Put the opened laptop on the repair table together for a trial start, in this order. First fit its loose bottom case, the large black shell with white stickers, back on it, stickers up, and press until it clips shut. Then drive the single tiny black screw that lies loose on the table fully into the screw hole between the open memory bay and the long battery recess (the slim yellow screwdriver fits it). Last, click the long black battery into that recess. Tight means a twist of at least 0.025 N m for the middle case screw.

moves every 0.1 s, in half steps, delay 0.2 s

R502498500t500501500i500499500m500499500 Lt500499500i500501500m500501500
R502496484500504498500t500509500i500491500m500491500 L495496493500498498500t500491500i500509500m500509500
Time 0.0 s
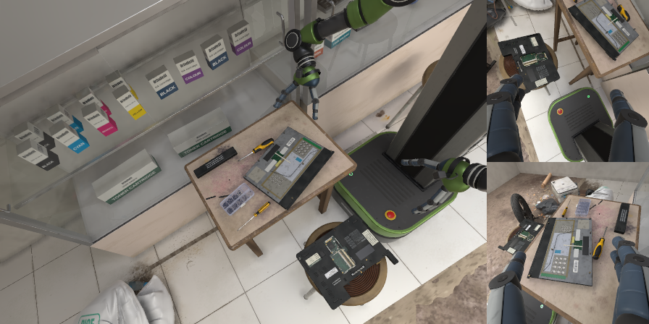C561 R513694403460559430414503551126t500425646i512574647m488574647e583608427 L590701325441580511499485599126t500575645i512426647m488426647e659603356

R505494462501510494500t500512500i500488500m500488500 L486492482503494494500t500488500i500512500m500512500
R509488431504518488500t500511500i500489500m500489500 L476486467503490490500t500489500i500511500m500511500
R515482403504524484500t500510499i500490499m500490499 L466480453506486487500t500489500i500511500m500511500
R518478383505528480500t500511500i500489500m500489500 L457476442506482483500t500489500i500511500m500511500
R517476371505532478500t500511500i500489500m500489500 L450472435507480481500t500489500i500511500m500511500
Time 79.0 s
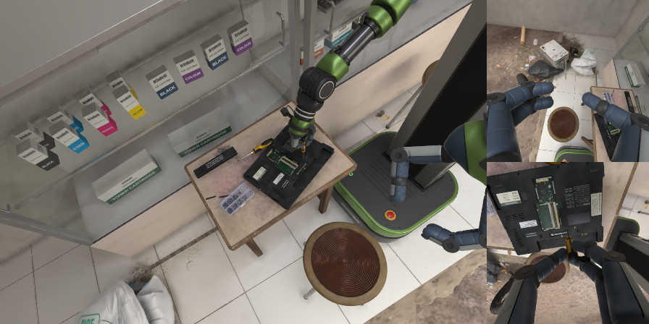C561 R515698370504600503571496570000t500492644i512513646m488506646e588604427 L537592274434564461449499586038t500528629i512473630m488473630e638604327

Ri500489495
Rt500509496
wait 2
R502494500
R504488501
R504486501502494500500
R502490500500486500500
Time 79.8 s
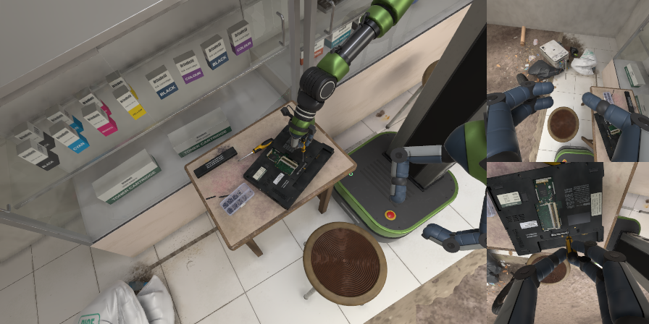C561 R515698370503600503571496570001t500492645i512514646m488506646e588604428 L537593274434564461449499586038t500528629i512473630m488473630e638604327

R502494500500466500500
R502496500500446500500
R504498499500420500500
R504498499498402500500
R504498499498384500500i500488496m500495498
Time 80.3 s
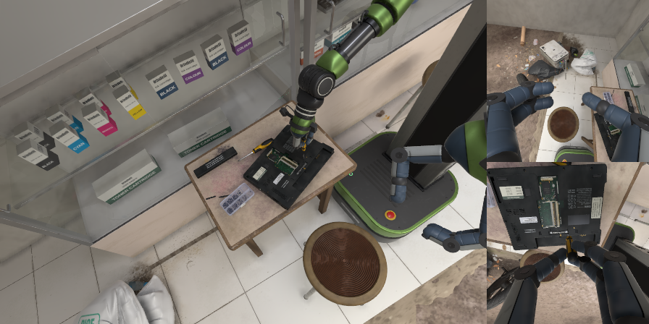C561 R516696370503600504559495580001t500492645i512514646m488506646e589604428 L537592274434564461449499586038t500528629i512473630m488473630e638604327

R504498499498368500500t500511495i500487495m500494497
R504498499496356499500t500512494i500486494m500492496
R504498501496348499500t500513494i500485494
R504496503496346499500
R503496504498346498500
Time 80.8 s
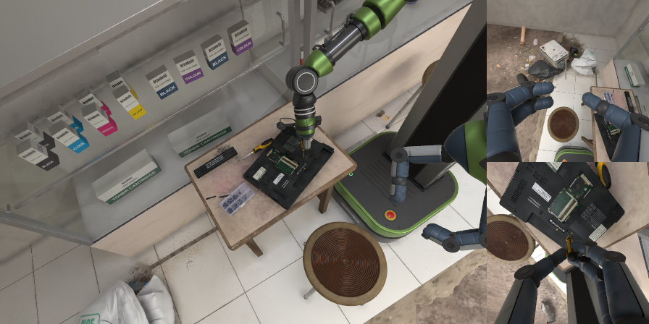C561 R517696370499600505472495596000t500493644i512514646m488506646e580604422 L537592274434564461449500586038t500528629i512473630m488473630e638604327

R503498506500346498500
R503498506502346498500
R503498506502346498500
R501498506502346498500
R501498508502346498500
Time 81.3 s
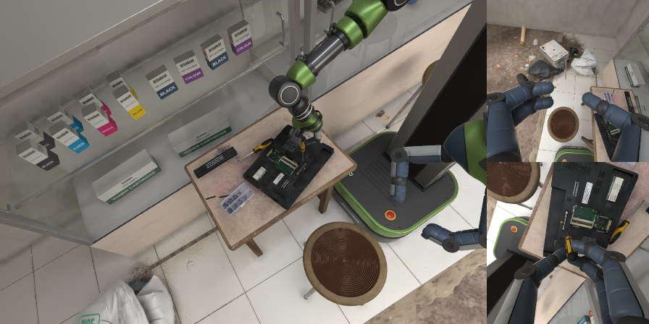C561 R517696371495600500405495529000t500493644i512513646m488506646e570602416 L537593274434564461449500586038t500528629i512473630m488473630e638604327

R499498506502346500500
R499498506502346500500
R496496503502346500500
R496496503502346500500
R496498503502346500500
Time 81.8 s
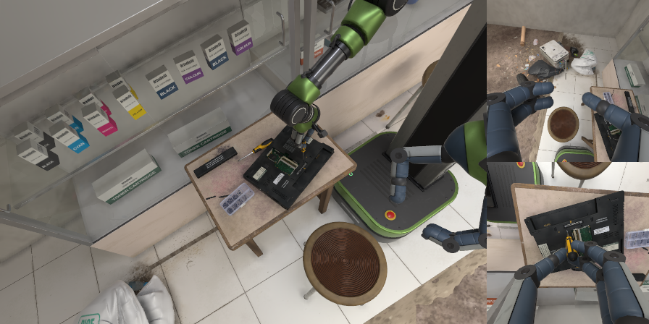C561 R516696371497600495438495422000t500493644i512513646m488506646e567601410 L537593274434564461449500586038t500528629i512473630m488473630e638604328

R497498504502346502500
R498498502502346502500
R498498500502346502500
R498498498500346502500
R500500498500346502500
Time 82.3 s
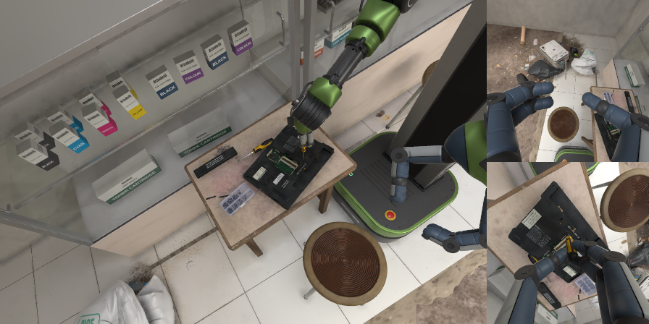C561 R515696371503600496541495409000t500493644i512513646m488506646e576603415 L537593274434564461449499586038t500528629i512473630m488473630e638604327

R500500498498346502500
R501498496497354504500
R501498496497370504500
R499498496496392503500
R497500496496416503500
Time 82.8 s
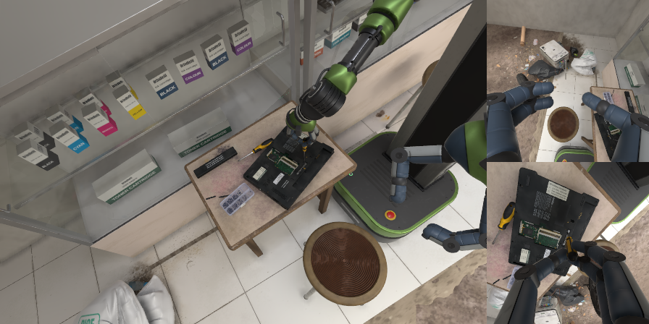C561 R515696371506600501600494492000t500493644i512513646m488506646e586604426 L537592274434564461449499586038t500528629i512473630m488473630e638604327

R496500497496438501500
R498502498498454502500t500511495i500486494m500495498
R500502500498470502500t500508496i500488495m500497499
hold
hold
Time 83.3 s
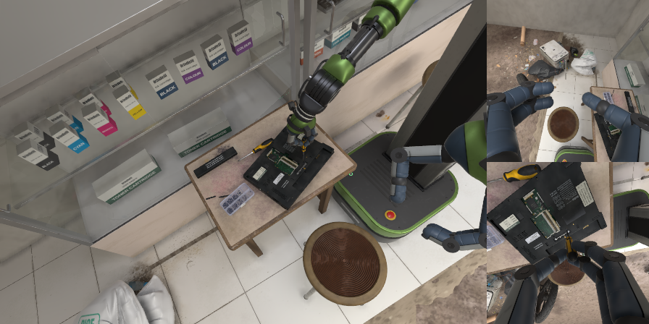C561 R515696370504600502590495544000t500493644i512514646m488506646e588604428 L537593274434564461449499586038t500528629i512473630m488473630e638604327

R502498502500498500500
hold
hold
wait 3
R502500502
hold
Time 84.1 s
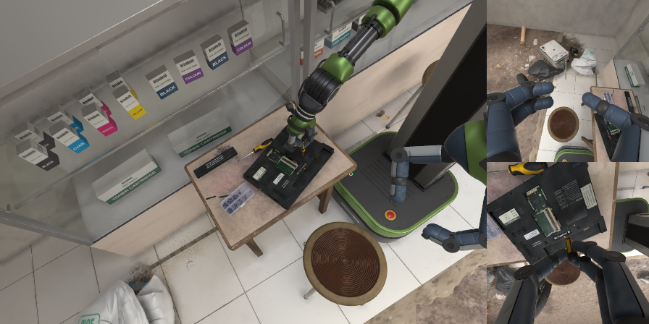C561 R515697370504600502588496548001t500492644i512514646m488506646e588604428 L537593274434564461449499586038t500528629i512473630m488473630e638604327

R504502503
R502504502
R502504502
R502504500
hold
R502502500
hold
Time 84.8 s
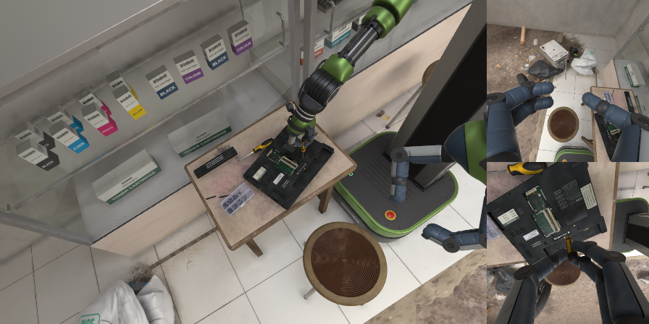C561 R515698370504600502588496548001t500492644i512513646m488506646e588604428 L537593274434564461449499586038t500528629i512473630m488473630e638604327

hold
Rt500509496m500496498
Rt500511496i500487495m500494498
Rt500512494i500485494m500493497
Rt500513494
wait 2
R500500502500522498500
R500502502500548498500
R499502504500580498500
R499500504502602500500
